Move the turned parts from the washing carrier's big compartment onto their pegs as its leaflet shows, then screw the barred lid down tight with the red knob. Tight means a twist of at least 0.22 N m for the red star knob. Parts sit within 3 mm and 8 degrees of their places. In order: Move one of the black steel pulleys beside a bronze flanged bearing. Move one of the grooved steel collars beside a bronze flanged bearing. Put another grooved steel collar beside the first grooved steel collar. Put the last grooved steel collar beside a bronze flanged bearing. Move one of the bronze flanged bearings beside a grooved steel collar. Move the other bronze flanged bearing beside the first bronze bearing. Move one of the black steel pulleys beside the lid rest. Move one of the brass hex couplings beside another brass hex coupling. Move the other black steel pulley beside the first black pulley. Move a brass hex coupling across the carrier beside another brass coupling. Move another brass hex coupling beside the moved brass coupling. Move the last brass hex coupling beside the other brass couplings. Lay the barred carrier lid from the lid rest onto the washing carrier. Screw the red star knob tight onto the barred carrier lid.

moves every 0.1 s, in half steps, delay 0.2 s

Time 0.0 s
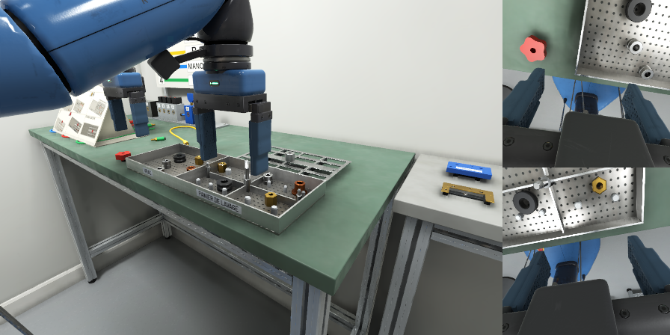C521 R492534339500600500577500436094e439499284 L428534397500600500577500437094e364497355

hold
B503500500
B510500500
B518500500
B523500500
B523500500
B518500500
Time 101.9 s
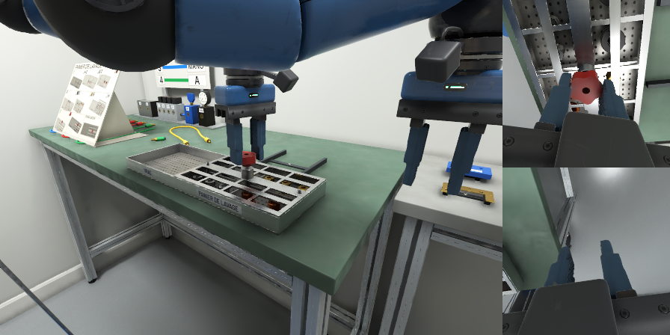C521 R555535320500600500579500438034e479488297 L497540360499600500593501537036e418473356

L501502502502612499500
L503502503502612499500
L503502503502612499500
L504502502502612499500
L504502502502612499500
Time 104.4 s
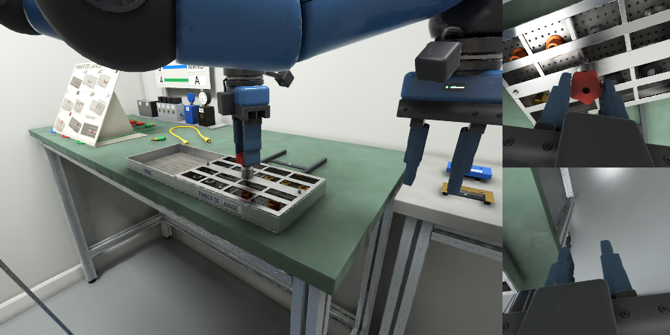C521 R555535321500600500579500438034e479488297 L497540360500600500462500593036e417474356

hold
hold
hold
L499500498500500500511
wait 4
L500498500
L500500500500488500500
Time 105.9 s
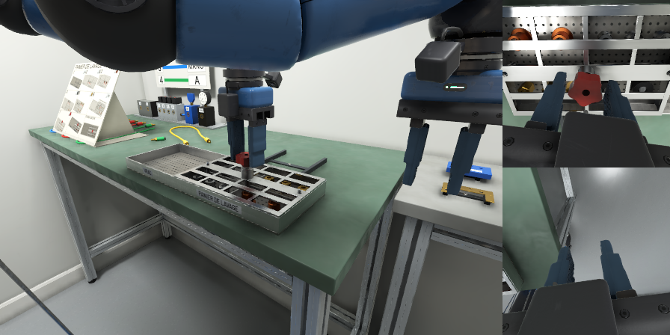C521 R555535321500600500579500438034e479488297 L497541360500600500423500564047e417474356

L500500500500390500500
L500498500499388498500
L500498500499388498500
L498500501500390500500
L500500500500390500500
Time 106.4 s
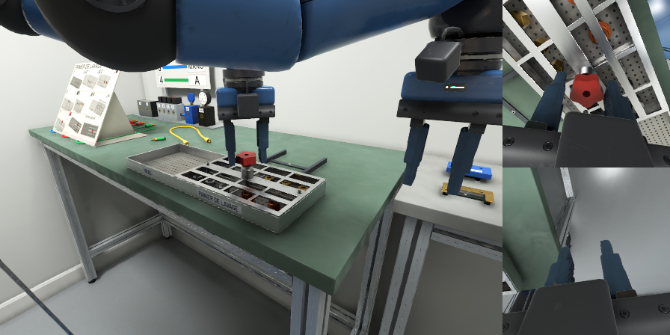C521 R555535320500600500579500438034e479488297 L497541360501600500407501464047e417474356

L500500500500390500500
L500500500500390500500
L499500498500390500500
L499498498500388500500
L498498501499388498500
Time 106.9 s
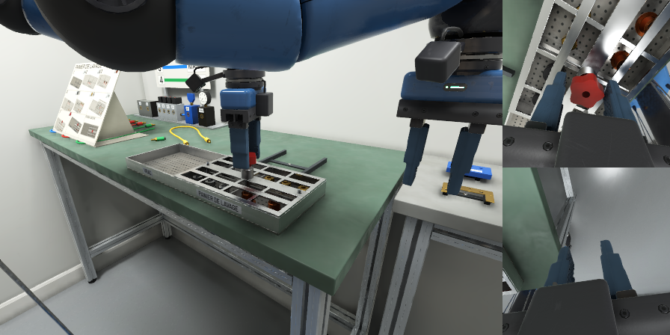C521 R555535320500600500579500438034e479488297 L497541360500600501485501401047e417474356

L500500500499390498500
L500500500500390500500
L500498500500390500500
L500500500499390498500
L500500500499390498500
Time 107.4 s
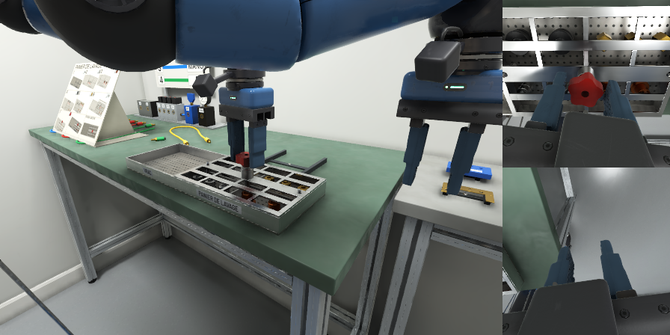C521 R555535321500600500579500438034e479488297 L497541360499600501579501438047e418473356

L500498500500390500500
L499498498500390500500
L499500498499388498500
L500500500499388498500
L498500501500390500500
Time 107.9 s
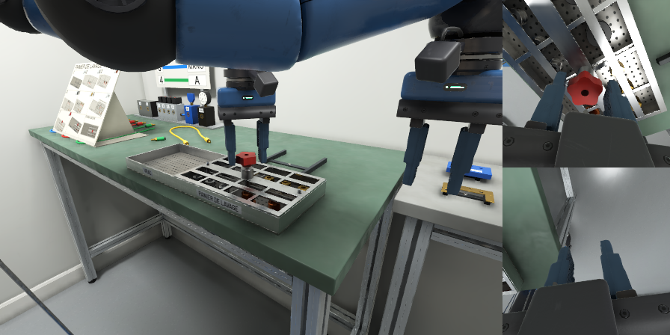C521 R555535320500600500579500438034e479488297 L497541360500600500592500538047e418474356

L500500500500396500500
L500500500499408498500
L500498500499430498460
L497500500500464500460
L499500498500490500460
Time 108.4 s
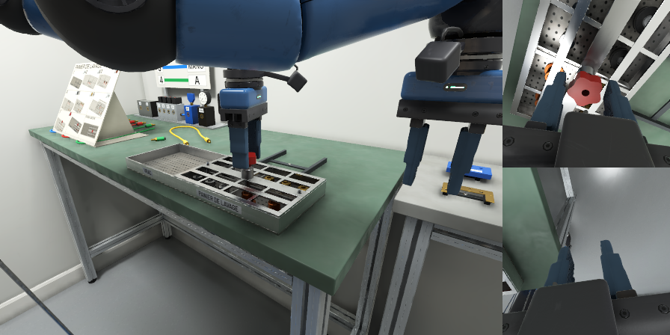C521 R555535320500600500579500438034e479488297 L497541360500600500528500596047e417474356

hold
L500498500500502500460
L500498500500502500490
L500498500500500500490
L500498500500500500490
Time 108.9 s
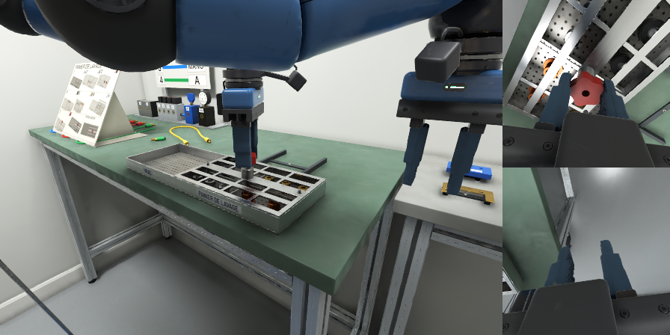C521 R555535320500600500579500438034e479488297 L497541360500600500524500597036e417474356

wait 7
L499498498
hold
hold
L499498498500532500500
L499498498500568500500
L499498498501590502500
L499498498501604502500
L499498498500610500500
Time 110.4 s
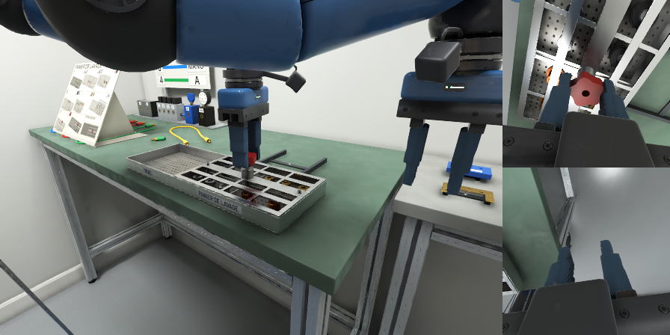C521 R555535321500600500579500438034e479488297 L497541360500600500563500578036e417474356

L499498498500610500500
L500498500503610500500
L500498500502612499500
L500498500500612500500
L500498500500610500500
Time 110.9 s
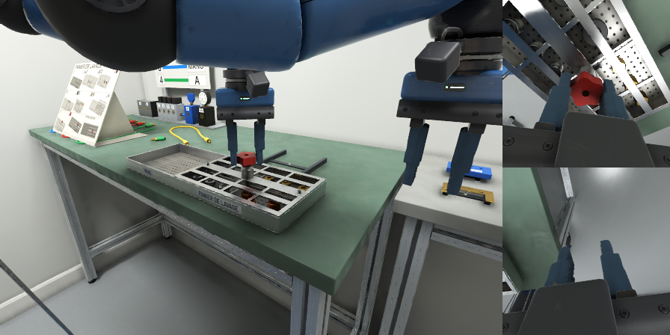C521 R555535321500600500579500438034e479488297 L497541360500600500599500484036e417474356

L500498500502610499500
L502498499502610499500
L502498499500610500500
L502498499502612499500
L502498499502612499500
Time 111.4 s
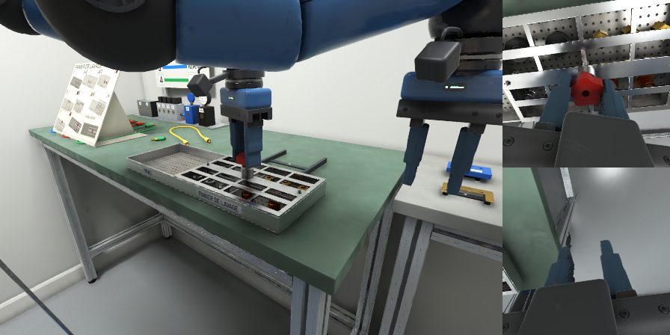C521 R555535321500600500579500438034e479488297 L497541360499600500535500406036e418474356

L502498499502610499500
L502498499502610499500
L502498499502612499500
L502498499502612499500
L502498499502610499500
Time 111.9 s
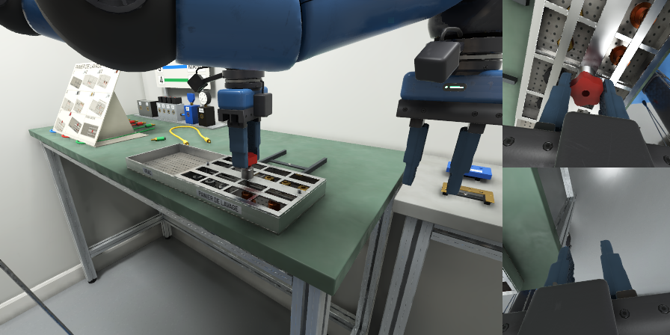C521 R555535321500600500579500438034e479488297 L497541360500600500436500423036e417474356

L500498497502610499500
L500498497502610499500
L500498497502610499500
L500498497502612499500
L500498497502612499500
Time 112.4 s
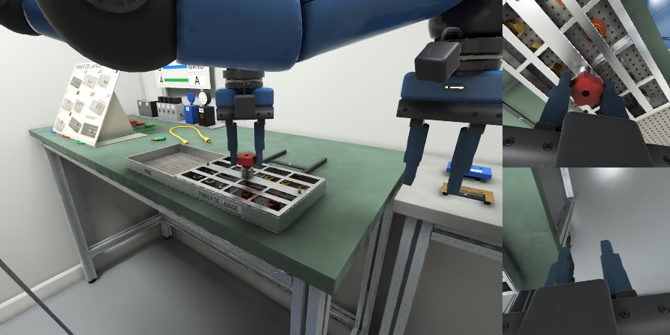C521 R555535321500600500579500438034e479488297 L497541360500600500402500518036e417474356

L500498497502608499500
L500498497502596499500
L500498497500580500500
L500498497500546500500
L500498497499516498500
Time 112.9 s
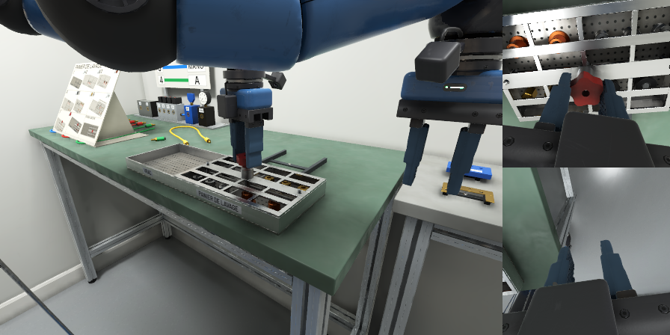C521 R555535321500600500579500438034e479488297 L497541360500600500456500590036e418474356

hold
hold
L500498497500498500511
hold
hold
hold
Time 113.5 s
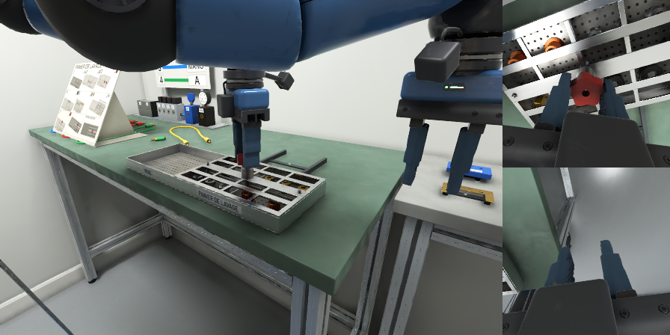C521 R555535321500600500579500438034e479488297 L497541360500600500462500593036e418474356

hold
hold
L498500501500494500500
L498500501499468498500
L498498501499436498500
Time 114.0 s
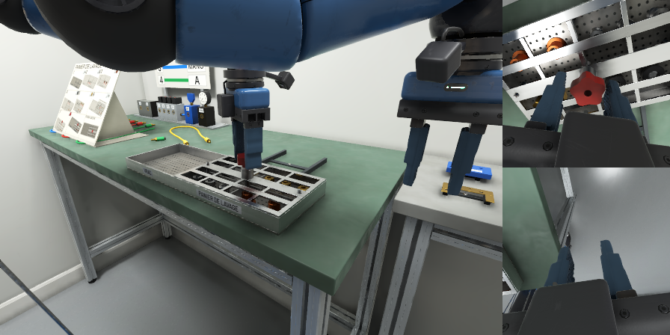C521 R555535320500600500579500438034e479488297 L497541360500600500461500592047e418474356

L500498500500412500500
L499500498500396500500
L499500498500390500500
L500500500500390500500
L500500500500390500500
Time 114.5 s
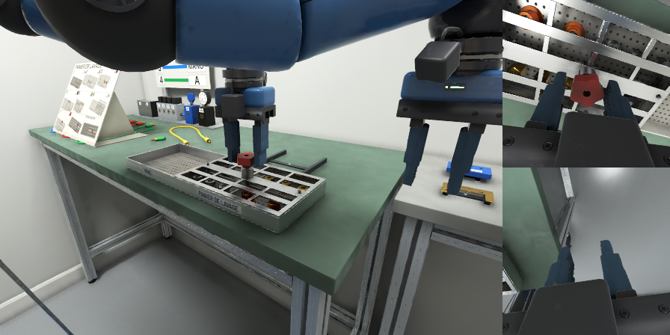C521 R555535320500600500579500438034e479488297 L497541360501600500405501532047e417474356

L498500501499390498500
L498498501499390498500
L500498500498390501500
L500498500498388501500
L500500500500388500500
